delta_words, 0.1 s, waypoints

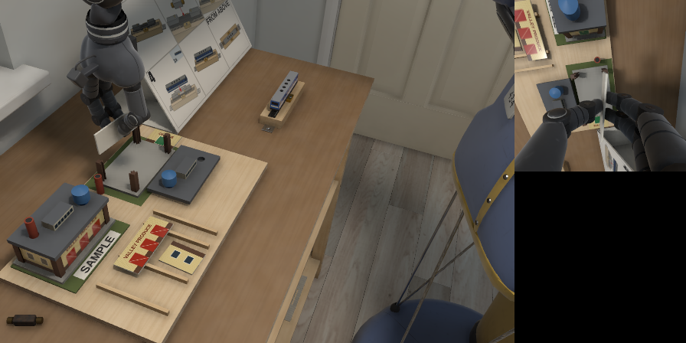R -203 549 717, -2 100 7, -83 -5 55, 0, tips 0 -6 176, 15 14 178, -15 14 177. Camera 667, 4 67 74, 100 -6 0

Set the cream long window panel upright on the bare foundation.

R left 7 down 2 away 14 ccw 9t500516491i500486494m500486494
